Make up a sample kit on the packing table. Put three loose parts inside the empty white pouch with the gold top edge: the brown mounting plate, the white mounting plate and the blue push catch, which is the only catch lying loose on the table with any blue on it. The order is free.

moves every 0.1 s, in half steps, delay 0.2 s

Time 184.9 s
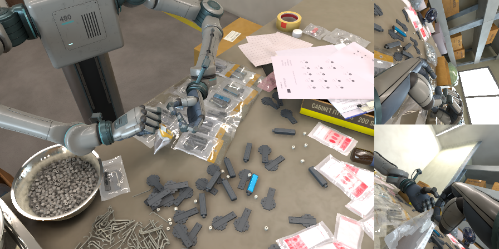C548 R476666400580558517556418512000t517540604i520550602m507532570r492529564l483531556e346629400 L486655397424479438448463577009t517472604i518432605m506464587r492468578l482468570e513655533

R510514502 L548490495522498477500e515430495
R508514503 L545496488523498474500e509452487
R508514503 L545506479530498469500e508460474
R509512500 L548514471534498464500e507466457
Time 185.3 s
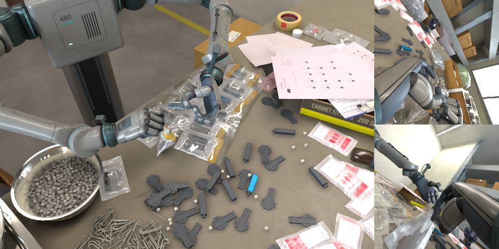C548 R478669400580558517556418512000t517540604i520550602m507532570r492529564l483531556e348631400 L495653397423499436441462571009t517472604i518432605m506464587r492468578l482468570e517641533

R506508499 L551518463537498461500e505468445
L549518462537498461500
L547518463536498459500
L547518463536498459500
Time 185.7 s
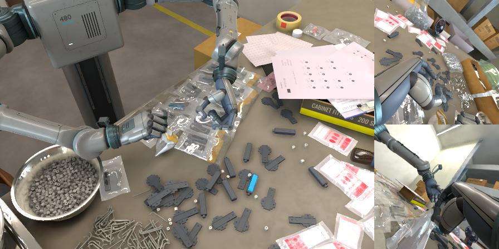C548 R480671401580558517556418512000t517540604i520550602m507532570r492529564l483531556e350632400 L505657391429535439430462561009t517472604i518432605m506464587r492468578l482468570e518633524

L544520462537498461500
L543520460536498459500
L543522460536498459500e473482413
L542524461536498459500
